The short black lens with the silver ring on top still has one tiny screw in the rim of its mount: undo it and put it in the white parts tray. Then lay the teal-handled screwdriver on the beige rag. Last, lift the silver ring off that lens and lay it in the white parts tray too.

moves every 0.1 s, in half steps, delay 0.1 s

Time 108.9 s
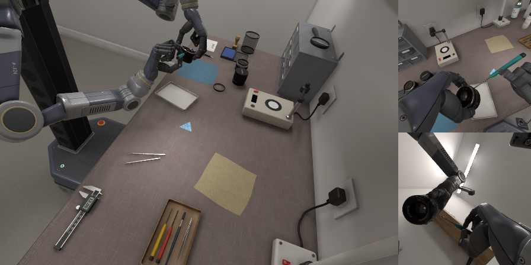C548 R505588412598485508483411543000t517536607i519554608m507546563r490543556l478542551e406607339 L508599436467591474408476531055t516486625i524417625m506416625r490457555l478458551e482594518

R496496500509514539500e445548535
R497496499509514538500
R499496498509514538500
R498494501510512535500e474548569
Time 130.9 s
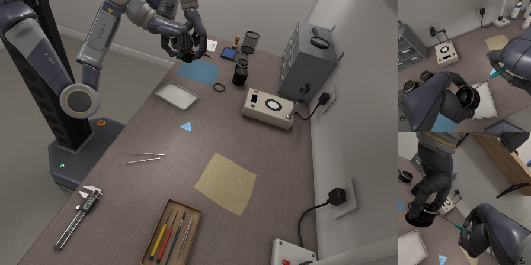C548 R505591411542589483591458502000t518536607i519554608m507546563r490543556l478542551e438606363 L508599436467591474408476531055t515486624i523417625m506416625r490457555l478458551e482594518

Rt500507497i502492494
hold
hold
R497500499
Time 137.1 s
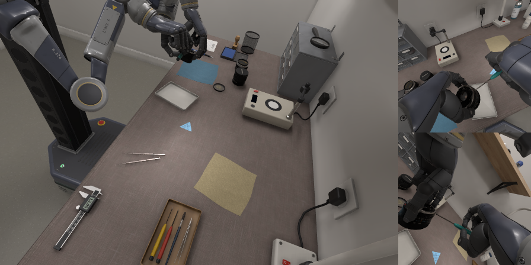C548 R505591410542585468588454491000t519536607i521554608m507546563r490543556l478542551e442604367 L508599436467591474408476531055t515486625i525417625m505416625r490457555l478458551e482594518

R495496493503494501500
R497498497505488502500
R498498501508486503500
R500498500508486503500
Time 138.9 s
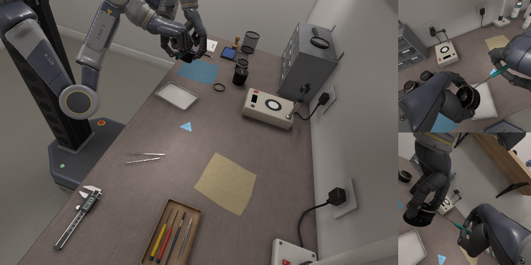C548 R505590410542589483590457502000t520536607i519554608m507546563r490543556l478542551e438607363 L508599436467591474408476531055t515487625i524417625m506416625r490457555l478458551e482594518

R496500501494500502500
R497500503496500500500
R498498505497498499500
R497498503
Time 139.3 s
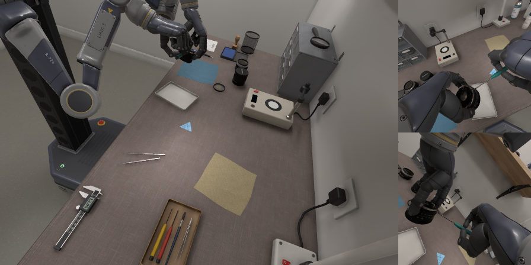C548 R504591411541589480591458504000t520536607i519554608m507546563r490543556l478542551e439606364 L508599436467591474408476531055t515487625i524417625m506416625r490457555l478458551e482594518

R498498501500500500500
hold
Rt499507497i501494497
hold
hold
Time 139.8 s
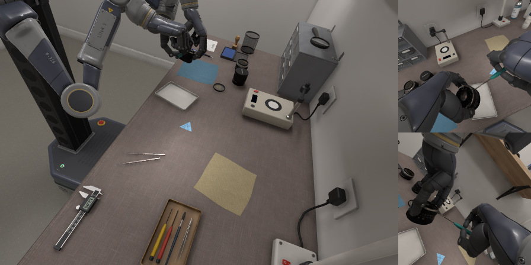C548 R504591411541589480591459504000t519536607i519554608m507546563r490543556l478542551e439606364 L508599436467591474408476531055t515487625i524417625m506416625r490457555l478458551e482594518

hold
hold
hold
R498498501
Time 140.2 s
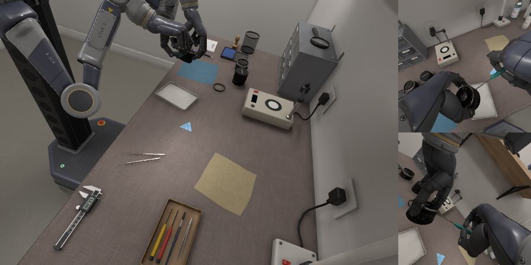C548 R504591411541589480591459504000t518536607i519554608m507546563r490543556l478542551e439606364 L508599436467591474408476531055t515487625i524417625m506416625r490457555l478458551e482594518

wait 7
R497498499502502499500
R497498497504502499500
R497498497506502498500
R497498499
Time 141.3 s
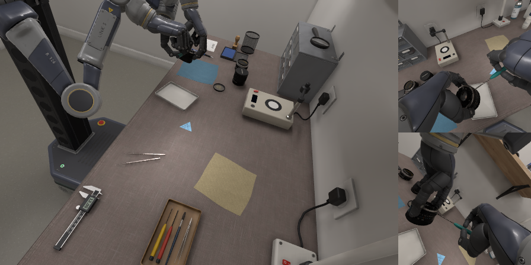C548 R504591411542589481591458503000t518536607i519554608m507546563r490543556l478542551e438607364 L508599436467591474408476531055t515487625i524417625m506416625r490457555l478458551e482594518

hold
R498500501
hold
Rt499506497i501493495
hold
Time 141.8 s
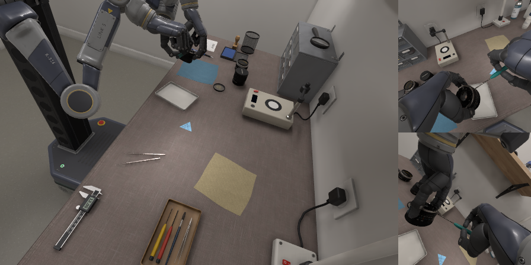C548 R505591411542589482591458502000t518536607i519554608m507546563r490543556l478542551e438607364 L508599436467591474408476531055t515487625i524417625m506416625r490457555l478458551e482594518

hold
hold
hold
hold
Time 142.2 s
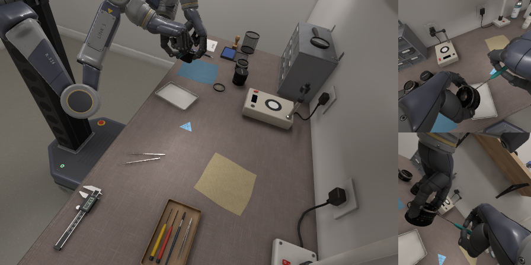C548 R504591411542589482591458502000t518536607i519554608m507546563r490543556l478542551e438607364 L508599436467591474408476531055t515487625i524417625m506416625r490457555l478458551e482594518

R498498501
R499498503
hold
hold
hold
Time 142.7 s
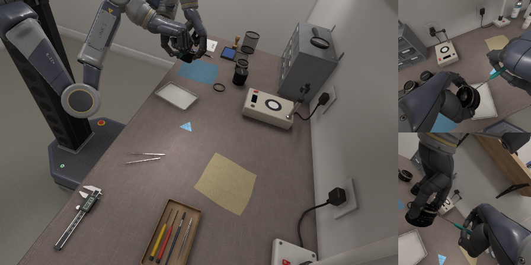C548 R505591411542589482591458502000t518536607i519554608m507546563r490543556l478542551e439607364 L508599436467591474408476531055t515487625i524417625m506416625r490457555l478458551e482594518

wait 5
R499498498
hold
hold
hold
R498500501
hold
hold
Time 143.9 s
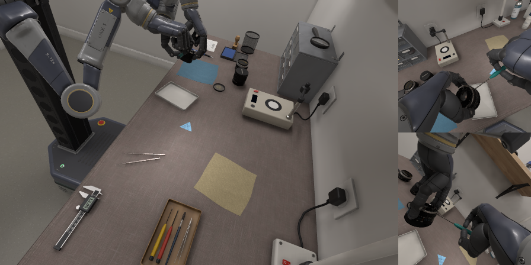C548 R505591411542589482591458502000t518536607i519554608m507546563r490543556l478542551e438607364 L508599436467591474408476531055t515487625i524417625m506416625r490457555l478458551e482594518

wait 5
R498500501
hold
R498500501
R498500501
R497500503
hold
hold
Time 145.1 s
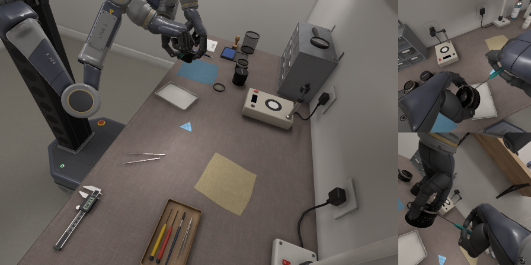C548 R505591412542589482591458502000t517536607i519554608m507546563r490543556l478542551e439607365 L508599437467591474408476531055t515487625i524417625m506416625r490457555l478458551e482594518

hold
hold
hold
hold
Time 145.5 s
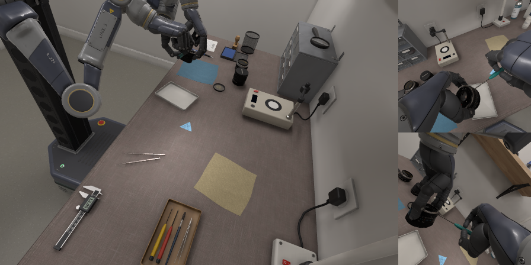C548 R505591412542589482591458502000t517536607i519554608m507546563r490543556l478542551e439607365 L508599437467591474408476531055t515487625i524417625m506416625r490457555l478458551e482594518

R497498497
R498496494
R497496493
hold
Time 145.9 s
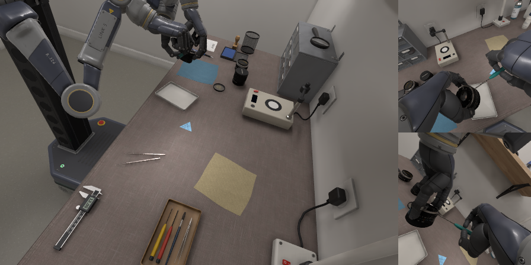C548 R505591411542589482591458502000t517536607i519554608m507546563r490543556l478542551e438607364 L508599436467591474408476531055t515487625i524417625m506416625r490457555l478458551e482594518

hold
hold
R497500503
Re501496497
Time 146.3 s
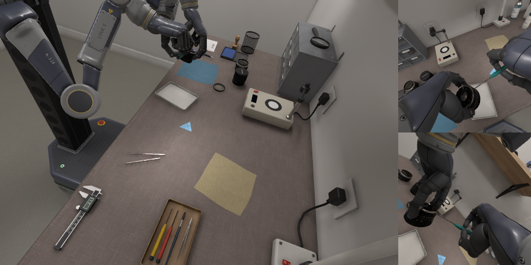C548 R505591411542589482590457502000t517536607i519554608m507546563r490543556l478542551e438607364 L508599436467591474408476531055t515487625i524417625m506416625r490457555l478458551e482594518

hold
hold
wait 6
R496496501
hold
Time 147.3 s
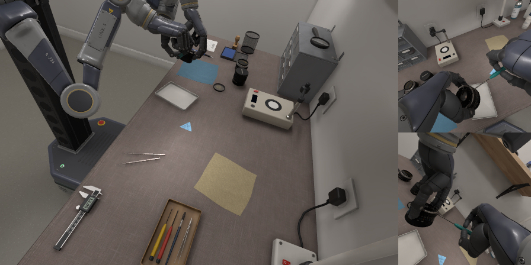C548 R505591411542589482591458502000t517536607i519554608m507546563r490543556l478542551e439606364 L508599436467591474408476531055t515487625i524417625m506416625r490457555l478458551e482594518

R498498501
R498500501
hold
R498500501
hold
R496500501
hold
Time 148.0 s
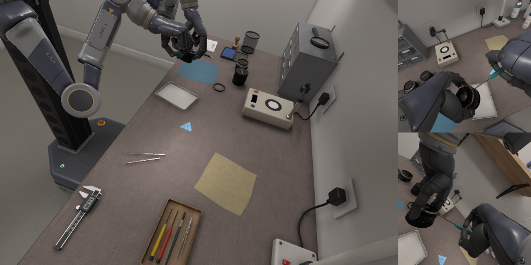C548 R505591412542589482591458502000t517536607i519554608m507546563r490543556l478542551e439606364 L508599436467591474408476531055t515487625i524417625m506416625r490457555l478458551e482594518

R498498501
hold
hold
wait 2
R498500501504504509500
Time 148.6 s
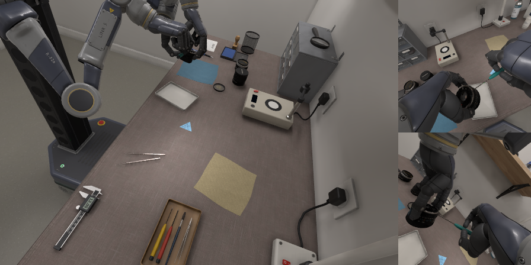C548 R505591412542589482591458502000t517536607i519554608m507546563r490543556l478542551e439606364 L508599437467591474408476531055t515487625i524417625m506416625r490457555l478458551e482594518

R500500500505508517500
R500498500504508522500
R498498501504508522500
R498498501504508522500
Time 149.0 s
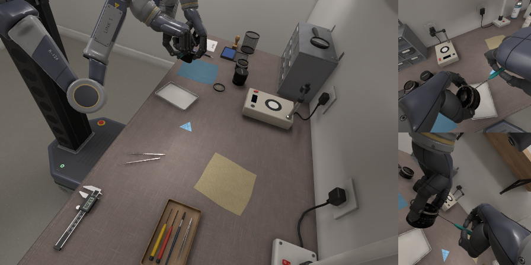C548 R505591412529594483595470496000t517536607i519554608m507546563r490543556l478542551e445602368 L508599437467591474408476531055t515487625i524417625m506416625r490457555l478458551e482594518

R498498501506508521500
hold
R498498501501502504500
hold
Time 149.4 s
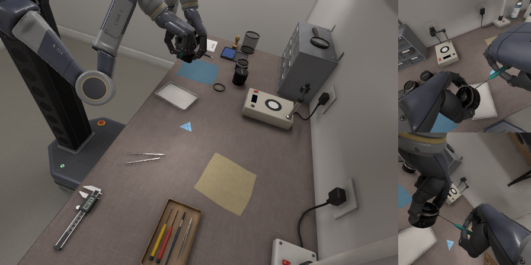C548 R505591412517597485598482491000t517536607i519554608m507546563r490543556l478542551e448599370 L508599437467591474408476531055t515487625i524417625m506416625r490457555l478458551e482594518

hold
hold
R496500500496494484500
R496500500493488471500
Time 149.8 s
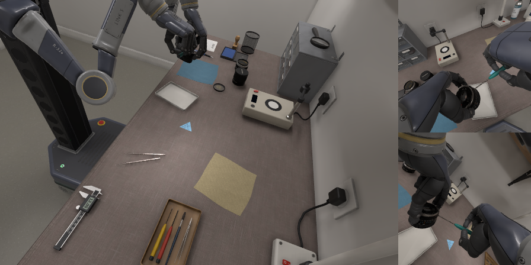C548 R505591412518597485598480491000t517536607i519554608m507546563r490543556l478542551e446600369 L508599437467591474408476531055t515487625i524417625m506416625r490457555l478458551e482594518

R493500499490488465500e460532469
R493500499492488464500
R496500500492488464500
R496500501492488464500
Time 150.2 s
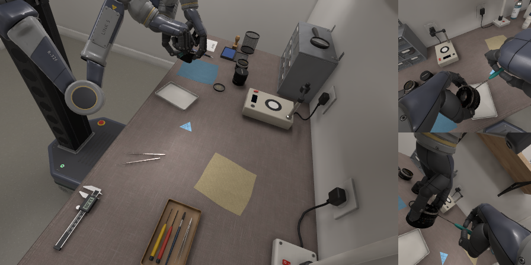C548 R505591412544588482589455502000t517536607i519554608m507546563r490543556l478542551e436608363 L508599436467591474408476531055t515487625i524417625m506416625r490457555l478458551e482594518

R494500500492486464500
R494500500490486465500e428538477
R496502500491488467500
R496502500493488466500
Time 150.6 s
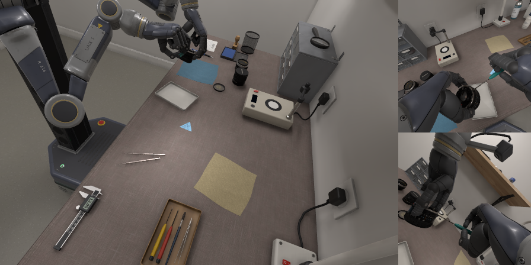C548 R505590412568571482574434514000t517536607i519554608m507546563r490543556l478542551e421617359 L508599436467591474408476531055t515487625i524417625m506416625r490457555l478458551e482595518

R496500500492488464500e413532492
R496500500492486464500
R496500500492486464500
R496500500492488464500e425522513
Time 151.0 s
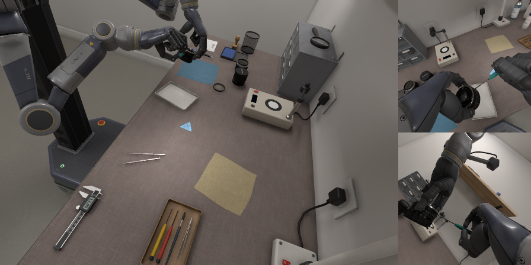C548 R505590412585550486552418524000t517536607i519554608m507546563r490543556l478542551e402623359 L508599436467591474408476531055t515487625i524417625m506416625r490457555l478458551e482594518

R496500501493488466500
R498500501492488469500e448514521
R497502499493488471500e473498491
R497504499493490471500e500478457
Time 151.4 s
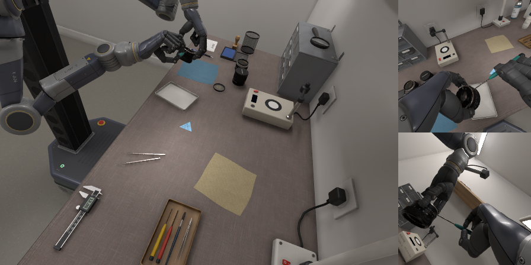C548 R506589412596527492528410532000t517536607i519554608m507546563r490543556l478542551e391625361 L508599436467591474408476531055t515487625i524417625m506416625r490457555l478458551e482594518

R497502499492490469500
R496498501493488466500
R496498501492486464500
R496498501492486464500
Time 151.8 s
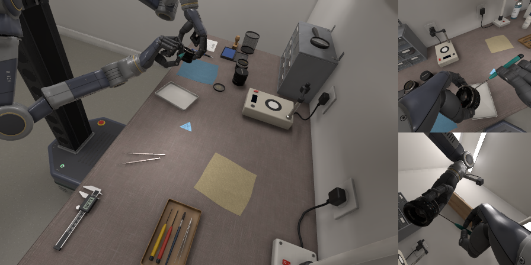C548 R506589412600503499503408539000t517536607i519554608m507546563r490543556l478542551e399615346 L508600436467591474408476531055t515487625i524417625m506416625r490457555l478458551e482594518

R496498501492486464500
R496500501492486464500
R498500501494490470500
R498498501498494484500
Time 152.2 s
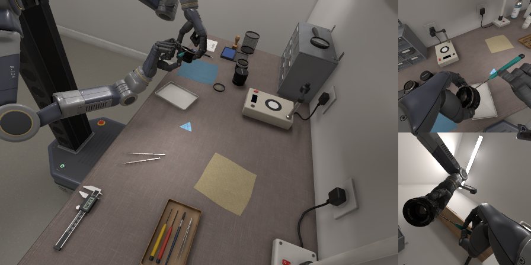C548 R505589413597477510475414544000t517536607i519554608m507546563r490543556l478542551e409608341 L508599436467591474408476531055t515487625i524417625m506416625r490457555l478458551e482594518

hold
hold
R498496501500502500500
hold
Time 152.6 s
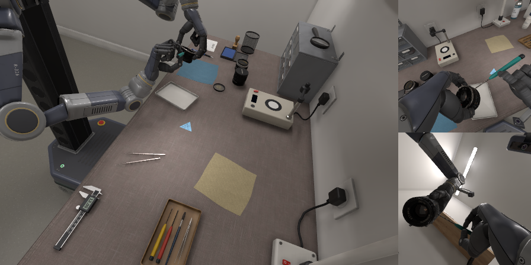C548 R505588413596473512471415544000t517536607i519554608m507546563r490543556l478542551e410608341 L508599436467591474408476531055t515487625i524417625m506416625r490457555l478458551e482594518

hold
R497498499
R497498497 Lt506458487m500521494
R496498495
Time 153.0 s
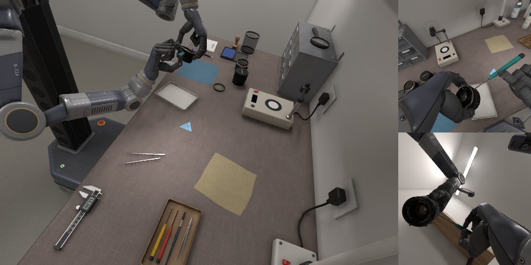C548 R505588413596474512471415544000t517536607i519554608m507546563r490543556l478542551e410608341 L508599436467591474408476531055t515487625i524417625m506416625r490457555l478458551e482594518

R496496495501502502500
R499494496506508519500t502506497e467518504
R499494496509514539500 Lt502457487m500520495
R495494498509514539500
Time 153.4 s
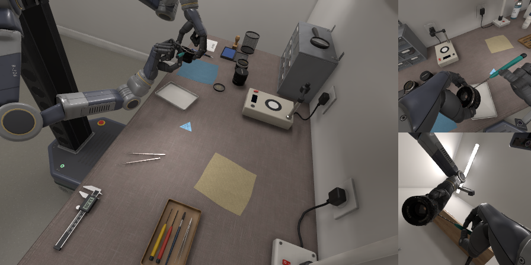C548 R505588412598484507482411543000t517536607i519554608m507546563r490543556l478542551e403611342 L508600436467591474408476531055t518487625i524417625m506417625r490457555l478458551e482594518

R494496500508512531500
R498498501507510529500
R500498500506510530500e454550568
R499498498506510530500 Lt501458487i498521497m501520495
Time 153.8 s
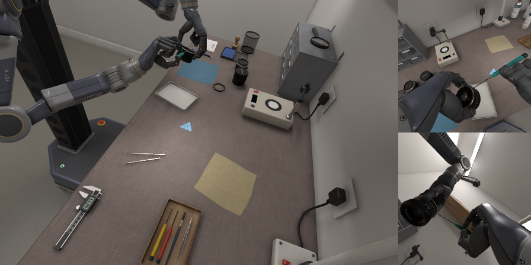C548 R505589411600509498510408538000t518536607i519554608m507546563r490543556l478542551e392621352 L508599436467591474408476531055t517487625i524417625m505417625r490457555l478458551e482594518

R497494499506510526500e470546585
R498492501507510523500e498522548
R498496501506510526500e526500500
R500500500504508526500e547484466
